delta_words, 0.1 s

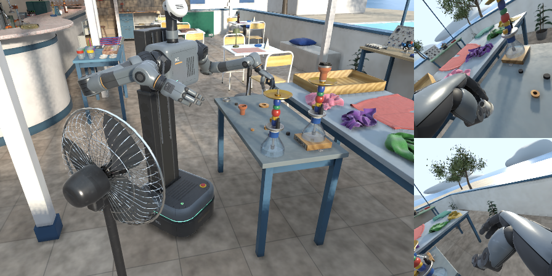R -49 382 1106, 70 58 42, 51 1 -86, 46, tips 17 15 123, 26 78 125, 6 78 124, -13 40 67. L 383 588 1844, -3 100 -9, -96 0 29, 12, tips 16 -34 123, 25 -62 124, 6 -64 124, -14 -43 56. Base. Camera 1492, -1 45 89, 100 1 0

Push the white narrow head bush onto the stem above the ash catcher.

R right 0 open 1t500499500i500501499m500500500r500500500 L left 1 up 22 near 51 cw 2 close 12t506466484i498520492m500517492r500500500 B500500500
